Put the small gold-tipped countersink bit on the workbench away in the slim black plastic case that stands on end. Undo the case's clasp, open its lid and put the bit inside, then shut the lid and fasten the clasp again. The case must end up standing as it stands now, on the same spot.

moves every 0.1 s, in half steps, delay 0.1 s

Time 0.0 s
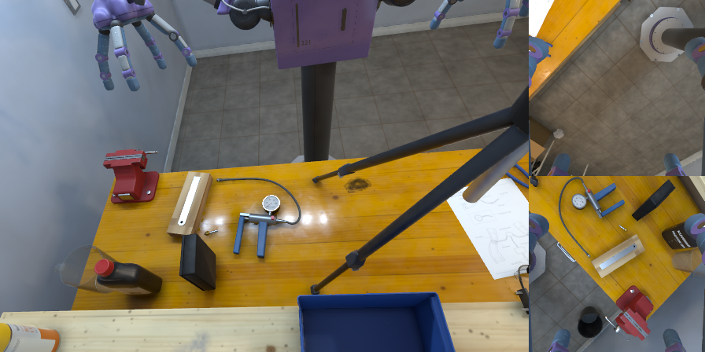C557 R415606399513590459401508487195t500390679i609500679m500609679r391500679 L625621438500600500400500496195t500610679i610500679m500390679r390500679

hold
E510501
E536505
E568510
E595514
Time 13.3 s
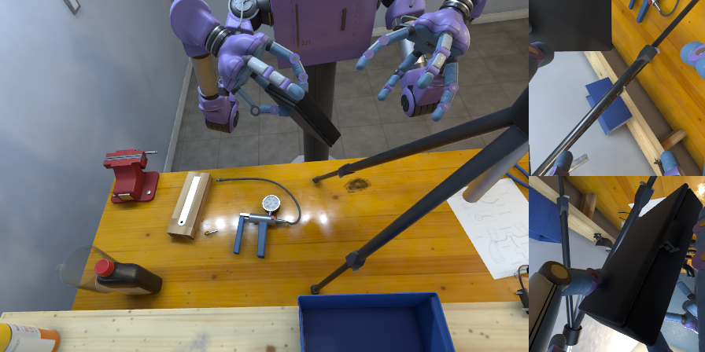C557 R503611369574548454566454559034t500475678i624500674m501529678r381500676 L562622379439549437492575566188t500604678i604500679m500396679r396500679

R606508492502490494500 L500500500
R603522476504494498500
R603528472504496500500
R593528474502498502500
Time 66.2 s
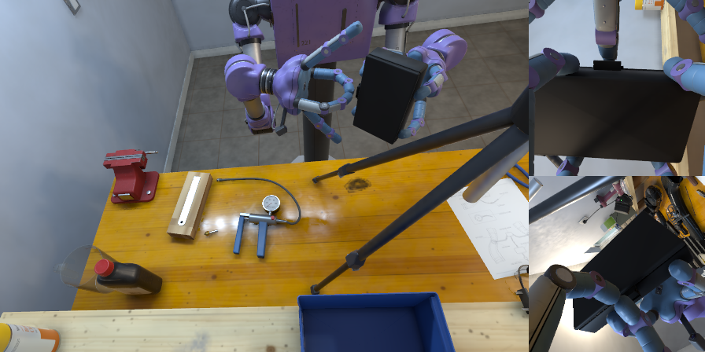C557 R533618374593503464535509593000t500491663i645500658m500510663r354500657 L552622370430489429444569545143t500583679i578510680m495421680r418493679

R459502522477504519500t500504497i499500501m500493495r502500501
R459502522475504519500t500508493i494500505m500488490r506500505 L500500500500498500500
R471502513483504513500t500504497i492500506m500494495r508500506
Rt500501499i492500506m500498498r508500506
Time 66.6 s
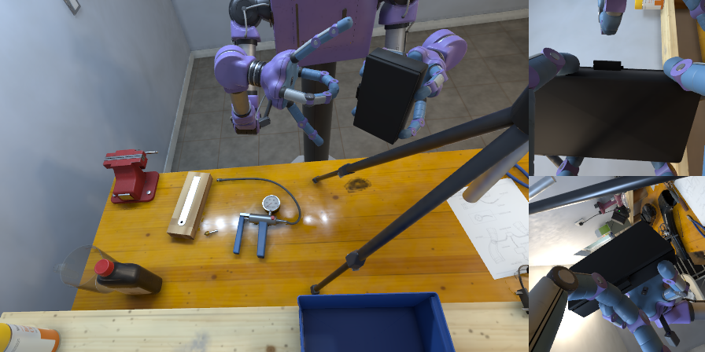C557 R525619378591509460536529589000t500493662i643500660m500508662r357500660 L552622370431489429443569544143t500583679i578510680m495421680r418493679

R500500500i492500506r508500506 L502498500
Ri495500504m500498498r507500505 Li471490497m506530497
Rt500501499i500500499r499500498
Ri488500508r512500508
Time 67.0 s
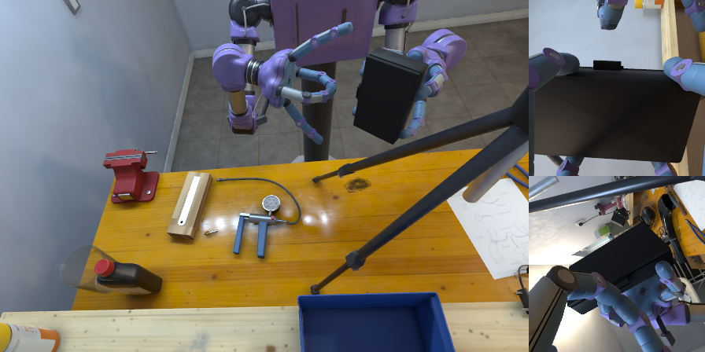C557 R524619378591509460536530588000t500493662i634500666m500509662r367500667 L552622370431489429443569544143t500583679i578509680m495421680r418493679

Ri488500507m500497498r512500507
Rt500502499i488500507
Ri487500507m500496498r513500507
Ri487500506r513500506
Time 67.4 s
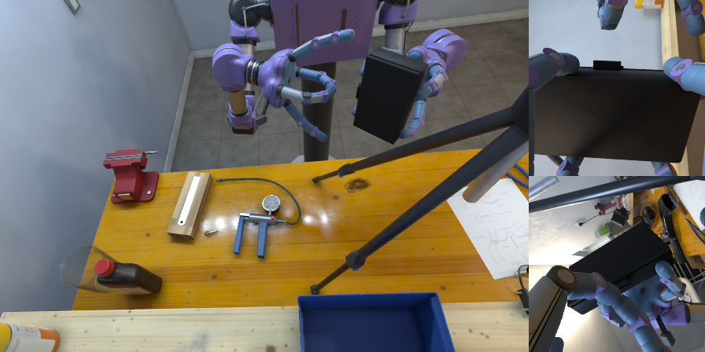C557 R524619378591509460536530588000t500493662i622500673m500509662r378500674 L552622370431489429443569544143t500583679i578509680m495421680r418493679

Rt500502499i487500506r513500506
Ri487500505r513500505
Ri486500505r514500505
Ri486500504r514500504
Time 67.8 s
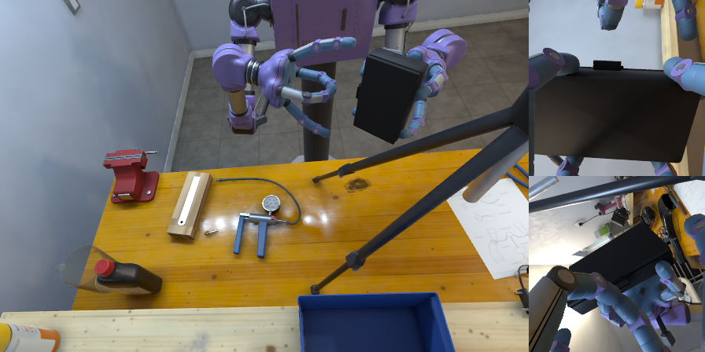C557 R524619378591509460536530588000t500493663i607500680m500509663r393500681 L552622370431489429443569544143t500583679i578509680m495421680r418493679

Ri486500504r514500504
Ri487500503r514500503
Ri489500502r514500503
Rr514500502
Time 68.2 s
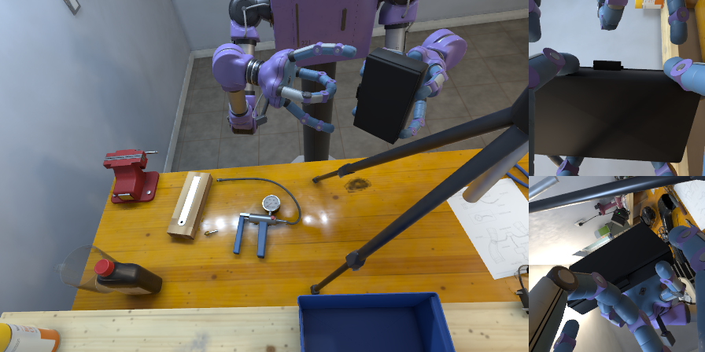C557 R524619378591509460536530588000t500493663i590500685m500509663r411500685 L552622370431489429443569544143t500583679i578509680m495421680r418493679

R500498502490500506500i495500500r514500502 L500494498502500500500
R502496504479500515500i496500500r514500501 L498486496504498500500
R502494504473500519500i496500500r514500500 L498480492504496500500
R500490502473500519500i496500500r510500500 L498478492504496500500
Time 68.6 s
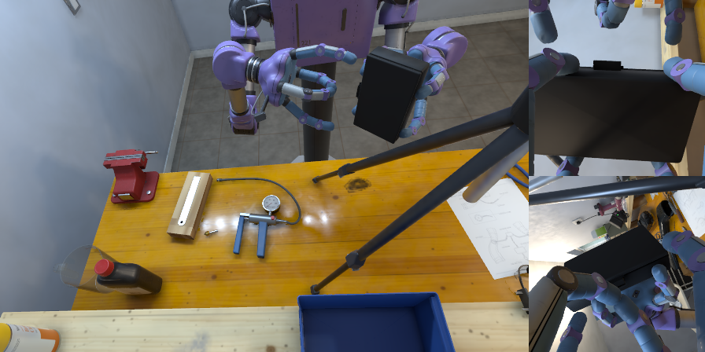C557 R524618379590511459533541585000t500493663i583500685m500509663r427500688 L552620370431490428443569545143t500583679i578509680m495421680r418493679

R500486500473500519500i496500499r508500499 L500476490506496500500
R502484498475500519500i496500499r506500499 L500472490506496500500
R500484498475500519500i496500499r505500499 L498470488506496500500
R500482498475500519500i496500499r505500499 L498470488506496500500
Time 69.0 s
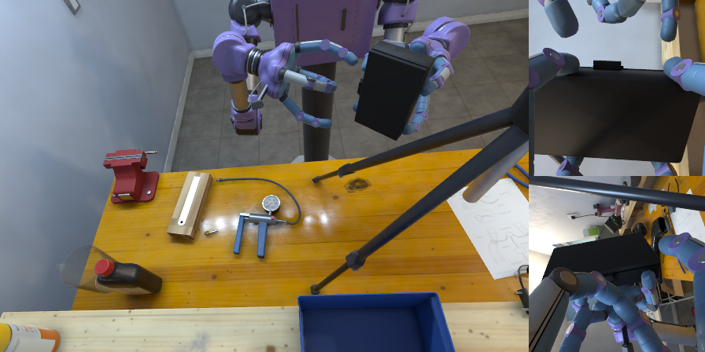C557 R525616378589516456526561575000t500492663i578500685m500508663r438500687 L552615368433493426442567546143t500583679i578509680m495421680r418493679

R500478498475498519500i495500499r505500499 L498468488506496500500
R500478496475498519500i495500499r505500499 L500468488506494500500
R500476494477498519500i495500499r504500498 L498468488508494500500
R502472492479496521500i495500499r503500498 L497468486508494500500
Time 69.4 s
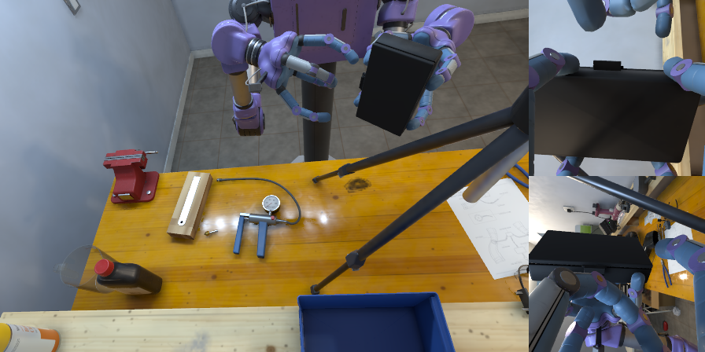C557 R524612377587520454515577562000t500493663i572500683m500508663r443500685 L551609365436497423440565547143t500583679i578509680m495421680r418493679

R506470490479496525500i496500499r503500498 L499466486508496500500
R508470488479496527500i496500499r504500498 L500468488506496500500
R510468488481496527500i496500499r505500498 L498470490506496500500
R508470488481496527500i496500498r505500498 L498472490506496500500
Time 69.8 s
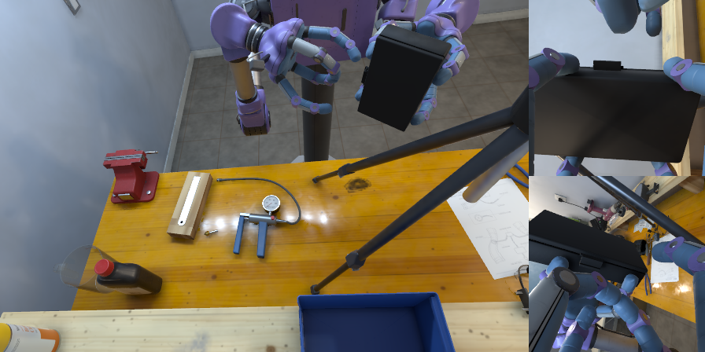C557 R525606375584528453498587549000t500493663i567500682m500508663r448500683 L551603362439502421439562549143t500583679i578509680m495421680r418493679

R508472490481496525500i496500498r505500498 L498472490506496500500
R510476492481496523500i496500498r504500498 L500474490504496500500
R516480491483496521500i496500498r504500498 L498478492504496500500
R522482489485496517500 L500482494504496500500
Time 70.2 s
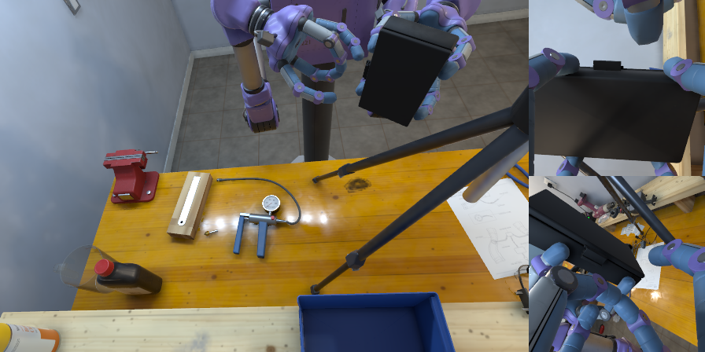C557 R527600373580536452481591536000t500494663i562500680m500509663r453500680 L551597360441505419438560550143t500583679i578509680m495421680r418493679

R528490491488498510500 L500488496
R530498493492500506500
R524500497494500504500 L500498500
R510500500
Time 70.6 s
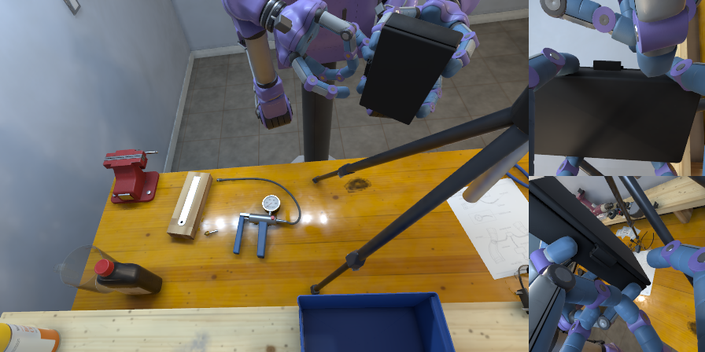C557 R533599371578538450473592528000t500494662i560500679m500509664r455500679 L551596359442507419437560550143t500583679i578509680m495421680r418493679

hold
hold
R508500494 Lm507530497
R515500487
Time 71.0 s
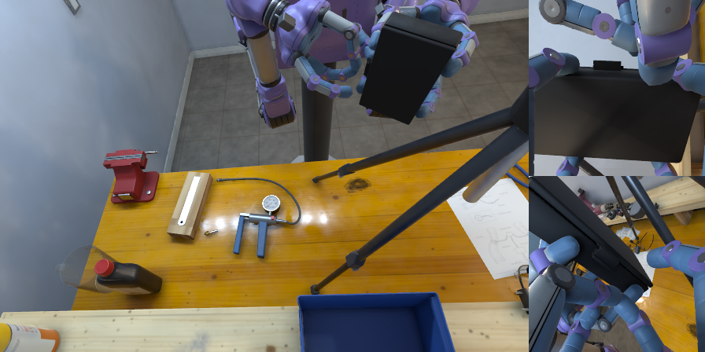C557 R534599371578538450473592528000t500494662i560500679m500509664r455500679 L550595359442507419437560550143t500583679i578509680m495421680r418493679

R519502485
R517504485
R515502487
R514502489
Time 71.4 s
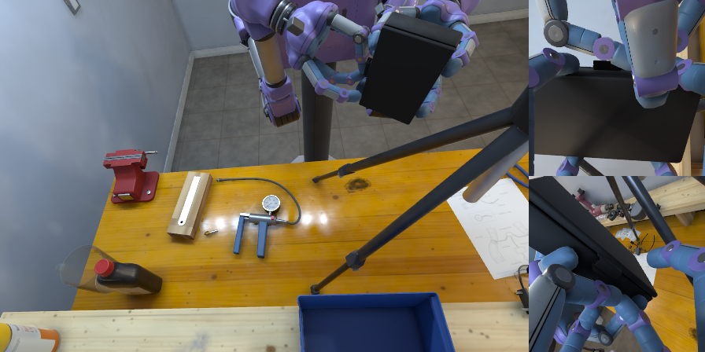C557 R537599367578538450472592528000t500494662i560500679m500509664r455500679 L550595359442507419437560550143t500583679i578509680m495421680r418493679

R510502494
R506502494
R504502490
R500502488
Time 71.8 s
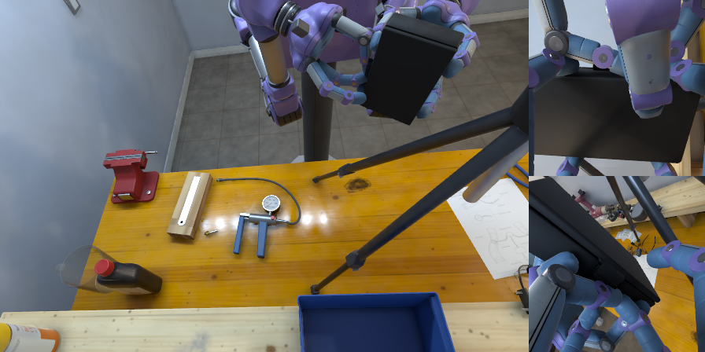C557 R539599366578538450473592527000t500495661i560500679m500510664r455500679 L551596358442507419437560550142t500582679i578509680m495420680r418492679

R495502486
R496502488 Lt500481500m508532497
R498504490
hold
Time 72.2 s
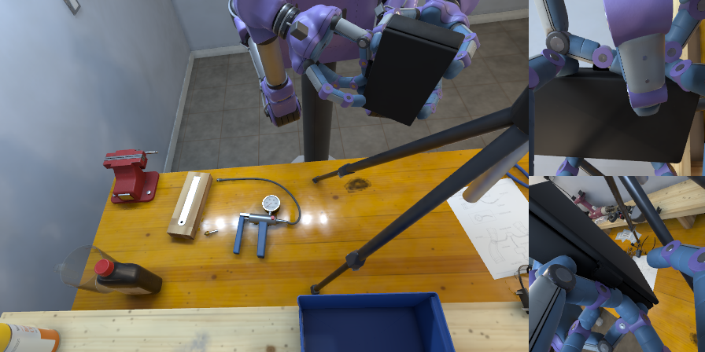C557 R538599364578538450473592527000t500495661i560500679m500510664r455500679 L551596358443507418437560549142t500582679i578508680m495420680r418492679

hold
hold
Ri495500502
hold
Ri495500502
